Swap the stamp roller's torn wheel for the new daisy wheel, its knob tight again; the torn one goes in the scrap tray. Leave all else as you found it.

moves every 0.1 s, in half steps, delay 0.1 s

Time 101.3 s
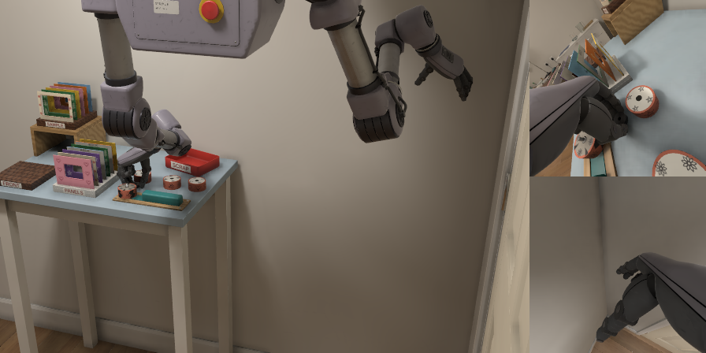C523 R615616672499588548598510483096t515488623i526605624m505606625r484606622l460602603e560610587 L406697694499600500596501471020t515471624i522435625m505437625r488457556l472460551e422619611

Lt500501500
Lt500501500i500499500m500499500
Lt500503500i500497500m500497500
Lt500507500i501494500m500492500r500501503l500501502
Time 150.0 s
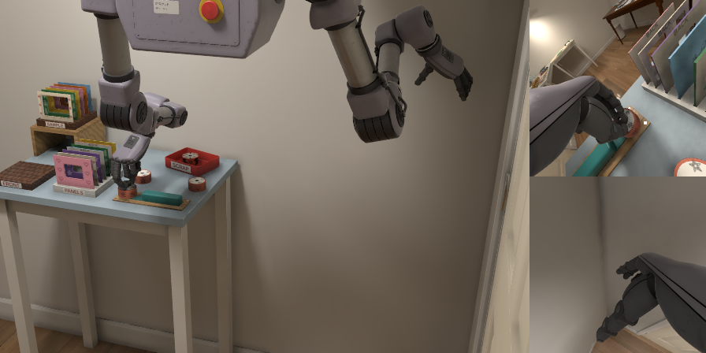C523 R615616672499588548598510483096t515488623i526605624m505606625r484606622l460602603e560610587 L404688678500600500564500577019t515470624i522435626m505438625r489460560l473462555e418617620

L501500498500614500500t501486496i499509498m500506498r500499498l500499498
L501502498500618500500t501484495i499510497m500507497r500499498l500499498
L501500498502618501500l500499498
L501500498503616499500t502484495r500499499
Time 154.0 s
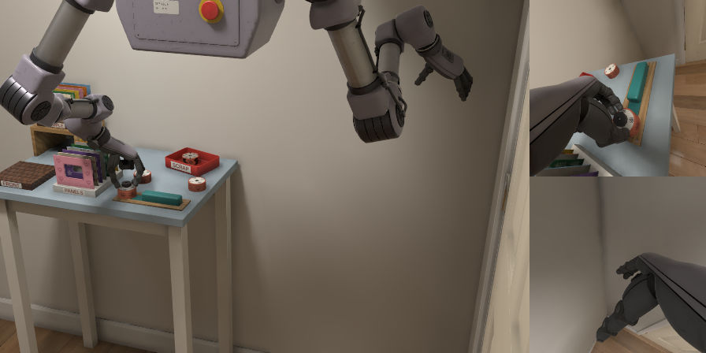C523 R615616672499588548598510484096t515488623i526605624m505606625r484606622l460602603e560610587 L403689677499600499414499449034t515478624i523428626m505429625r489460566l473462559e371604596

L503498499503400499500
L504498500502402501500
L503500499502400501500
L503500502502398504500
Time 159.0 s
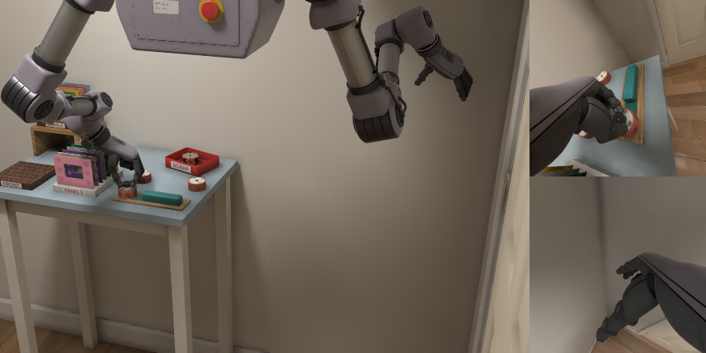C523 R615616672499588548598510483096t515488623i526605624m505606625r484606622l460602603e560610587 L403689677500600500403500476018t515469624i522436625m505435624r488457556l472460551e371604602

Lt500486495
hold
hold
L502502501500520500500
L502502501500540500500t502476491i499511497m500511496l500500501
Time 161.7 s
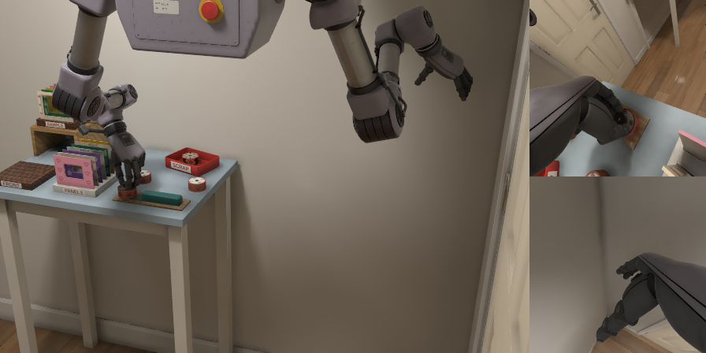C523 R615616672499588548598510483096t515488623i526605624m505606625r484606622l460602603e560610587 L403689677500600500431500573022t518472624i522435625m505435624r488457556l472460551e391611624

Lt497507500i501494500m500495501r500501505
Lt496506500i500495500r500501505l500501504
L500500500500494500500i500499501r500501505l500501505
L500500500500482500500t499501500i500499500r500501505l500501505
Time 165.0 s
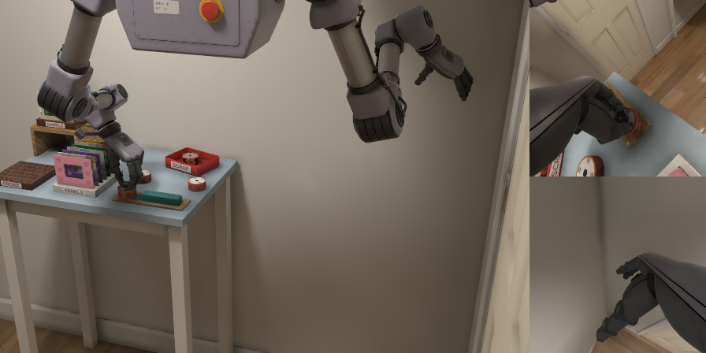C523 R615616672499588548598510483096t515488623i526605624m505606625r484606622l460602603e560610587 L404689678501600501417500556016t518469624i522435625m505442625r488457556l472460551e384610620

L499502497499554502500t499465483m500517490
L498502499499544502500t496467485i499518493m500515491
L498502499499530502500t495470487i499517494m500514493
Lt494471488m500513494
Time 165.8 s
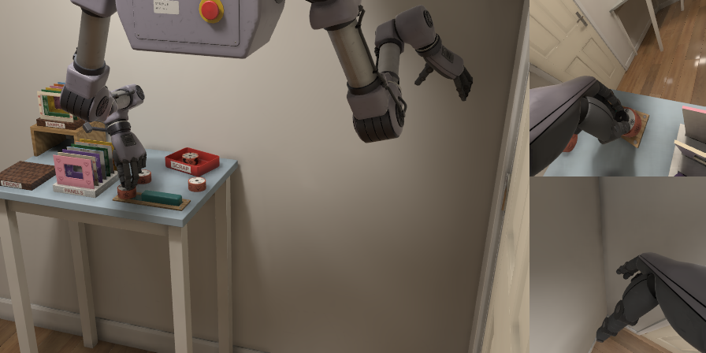C523 R615616672499588548598510483096t515488623i526605624m505606625r484606622l460602603e560610587 L404689678500600500444500583016t520469624i522435625m505442624r488457556l472460551e395612626

Lt492475490
Lm500512494
Lt492473489i499515495m500513494
Lt495472489
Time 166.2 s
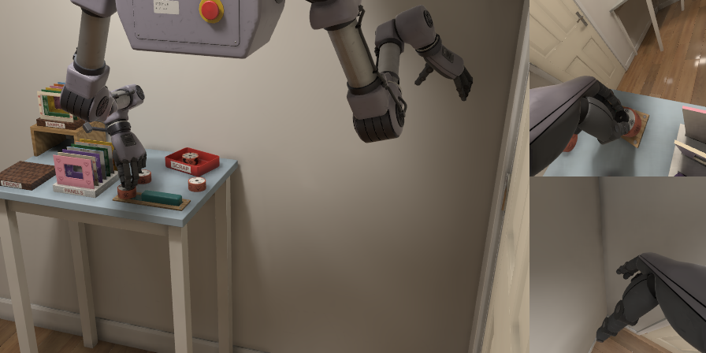C523 R615616672499588548598510483096t515488623i526605624m505606625r484606622l460602603e560610587 L404689678500600500444500583016t519470624i522435625m505442624r488457556l472460551e395612626

Lt496486496i500507498m500506497
Lt501500500i500499500m500500499
Lm500499500
Lt499500500m500499500
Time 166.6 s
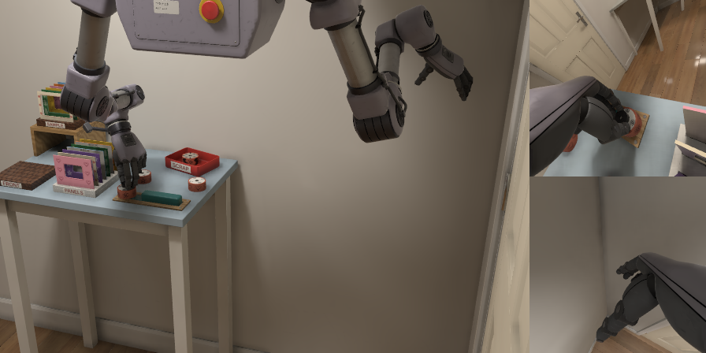C523 R615616672499588548598510483096t515488623i526605624m505606625r484606622l460602603e560610587 L404689678500600500444500583018t520471624i522433625m505441624r488457556l472460551e395612626

Lt498501500i500499500m500499500
Lt498502500m500498500
Lt498505500i501495500m500493500r500500501l500500501
Lt496507500i501493500m500487500r500502505l500501504
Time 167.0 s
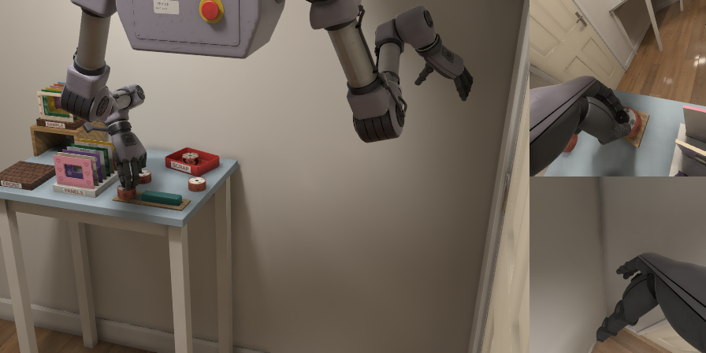C523 R615616672499588548598510483096t515488623i526605624m505606625r484606622l460602603e560610587 L404689678500600500444500583021t520472624i522432625m505440624r488457556l472460551e395612626

Lt495506500i501492500m500487500r500503506l501502505
Lt495505500m500494500r500502507l501502506
L499498502t495504500i500499500m500497501r500501505
L499492502t499502501i500503501r500500504l500500503
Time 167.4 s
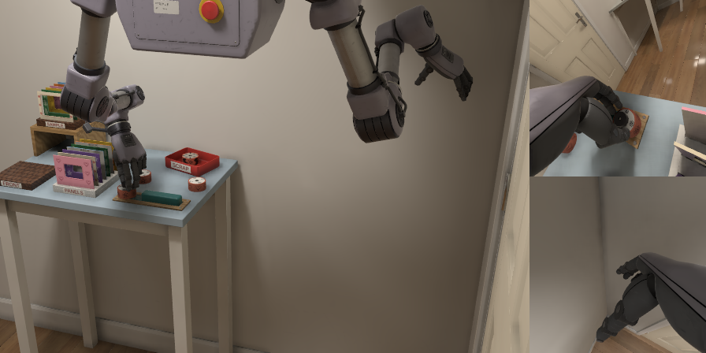C523 R615616672499588548598510483096t515488623i526605624m505606625r484606622l460602603e560610587 L404689677500600500444500583038t515479624i523424625m505428624r489460563l473462557e395612626

L500478500
L500466500t502501500i500501500m500499500l500500501
L503458499505494491500t501501500i500498500m500498500
L509452494515486479500t501499500i500500499m500501500
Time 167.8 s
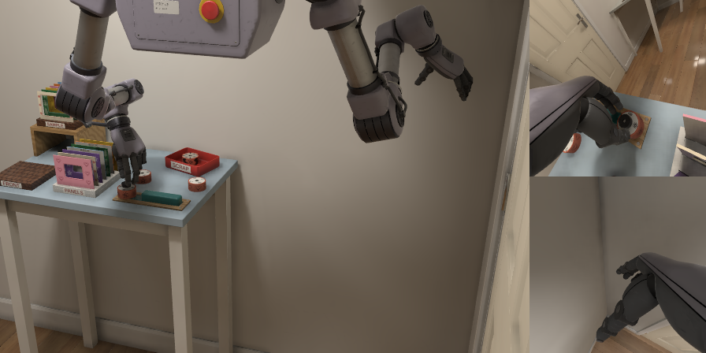C523 R615616672499588548598510483096t515488623i526605624m505606625r484606622l460602603e560610587 L404684677500600501444500583039t515480624i523427625m505426625r489460566l473462559e393612624

L513450487524478468500t500502500i500497500m500497500
L518450483531474461500t500501500i500499500m500499500
L524450484537470459500t500504500i500496500m500496500
L525450482540468459500t500501500i500499500m500499500
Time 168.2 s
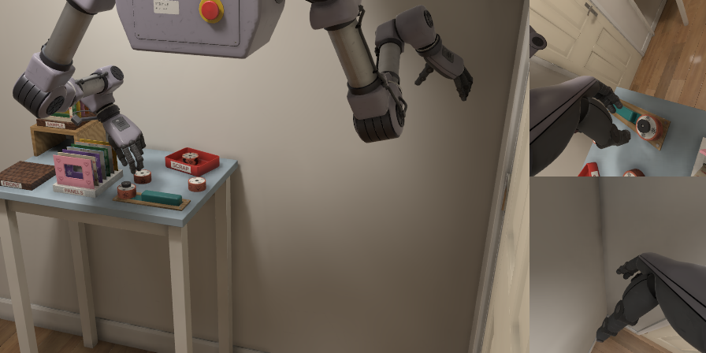C523 R615616672499588548598510484096t515488623i526605624m505606625r484606622l460602603e560610587 L408674676520596520432499573042t515482624i523424625m505424625r489460566l473462559e373605613

L527452484541470460500t500503500i500497500m500497500
L527456484545470462500t500501500i500499500
L526460485543472468500t500504500i500497500m500497500
L520466487537476474500t500501500i500499500m500499500
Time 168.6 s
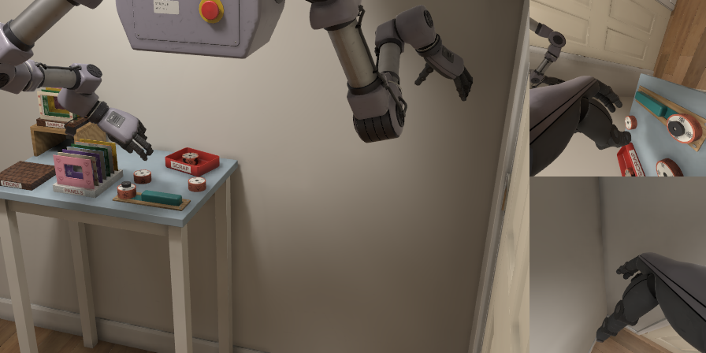C523 R615616672499588548598510484096t515488623i526605624m505606625r484606622l460602603e560610587 L414664673535577552417500556048t515484624i523422625m505421625r489460566l473462559e352586601

L516474493529482480500t500503500i500497500m500498500
L510484495519488488500t500506500i501495500m500495500
L506492499510494495500i501494500m500495500
Li500496500m500496500
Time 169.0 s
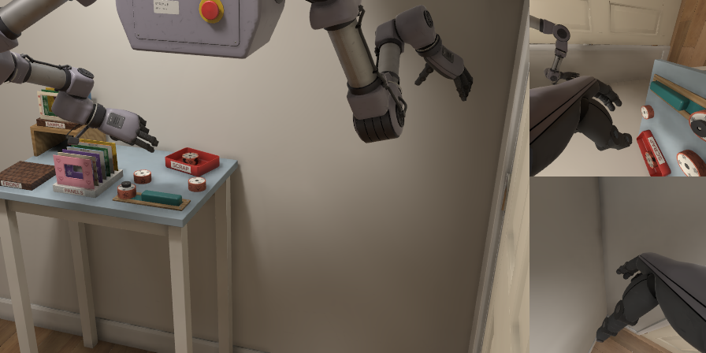C523 R615616672499588548598510483096t515488623i526605624m505606625r484606622l460602603e560610587 L417658672536563569411500546057t515489625i524417625m505417625r489460566l473462559e345576597

L500500500
hold
hold
hold
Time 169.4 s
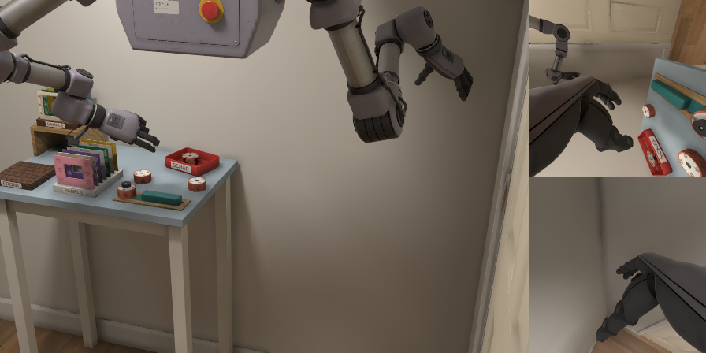C523 R615616672499588548598510483096t515488623i526605624m505606625r484606622l460602603e560610587 L417658672536562570411500546062t515491625i524415625m505415625r489460566l473462559e345576597

hold
hold
hold
hold
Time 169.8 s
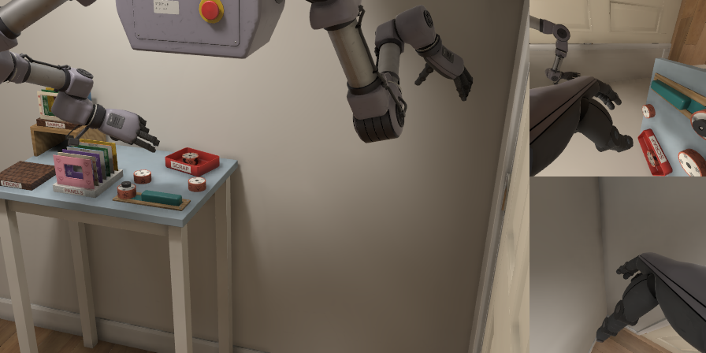C523 R615616672499588548598510483096t515488623i526605624m505606625r484606622l460602603e560610587 L417658672536562570411500546062t515491625i524415625m505415625r489460566l473462559e345576597

hold
hold
hold
hold
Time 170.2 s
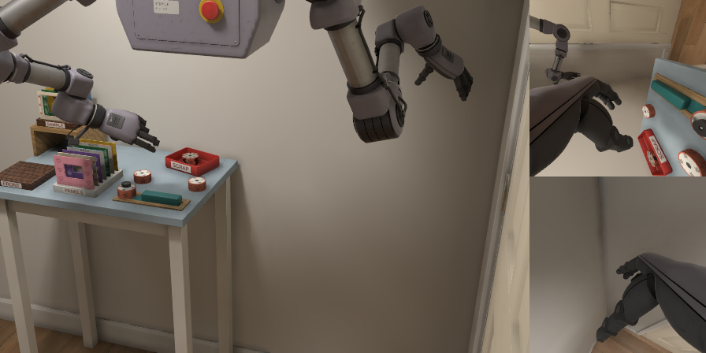C523 R615616672499588548598510483096t515488623i526605624m505606625r484606622l460602603e560610587 L417658672536562570411500546062t515491625i524415625m505415625r489460566l473462559e345576597

done
